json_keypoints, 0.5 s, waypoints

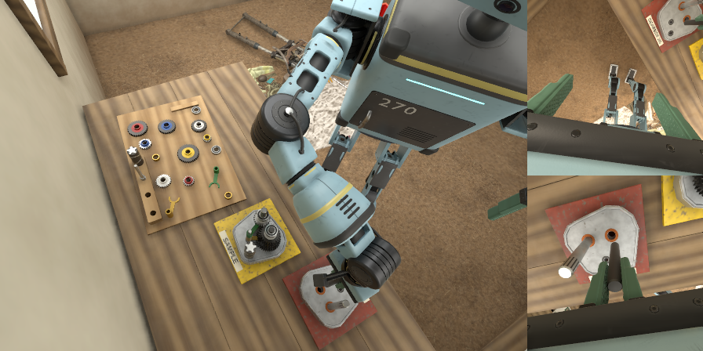R 542 -56 908, 0 0 -100, -67 -75 0, 17. L 395 178 1181, 0 0 -100, 0 -100 0, 110. Base. Camera 724 -252 1624, -47 -9 -88, -34 93 9
{"right": {"points": [541.6, -56.3, 1028.1, 554.0, -42.4, 908.1, 529.7, -69.7, 908.0]}, "left": {"points": [394.6, 177.6, 1301.1, 394.7, 112.7, 1181.1, 394.4, 242.7, 1181.2]}, "base": [0.0, 0.0, 0.000]}

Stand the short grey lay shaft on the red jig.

{"right": {"points": [540.0, -51.4, 1020.4, 547.1, -43.6, 900.4, 533.8, -58.5, 900.3]}, "left": {"points": [394.6, 177.3, 1301.1, 394.6, 112.3, 1181.0, 394.3, 242.3, 1181.1]}, "base": [-0.1, 0.1, 0.000]}
